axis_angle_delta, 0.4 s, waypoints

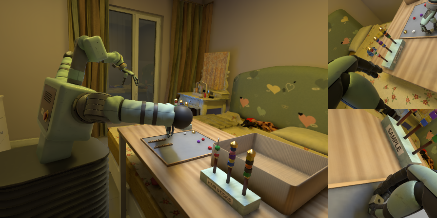R 581 -137 801, 0 0 -100, 92 39 0, 14, tips 12 25 105, 18 52 106, 3 53 105. L 530 241 1078, 0 0 -100, -77 64 0, 81, tips 13 10 103, 18 -89 104, 3 -90 105. Base. Camera -140 -858 1209, 66 71 -23, 74 -67 5

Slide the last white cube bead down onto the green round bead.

right position: 0.0 0.0 0.7; rotation: 0.22 0.98 0.01 0.5; gripper: 0.0; thumb: 0.1 1.0 -0.2; index: -0.1 -0.8 -0.1; middle: 0.0 -0.4 0.0
left position: 0.0 0.0 0.0; rotation: 0.94 0.34 0.03 0.1
base: 0.0 0.0 0.0
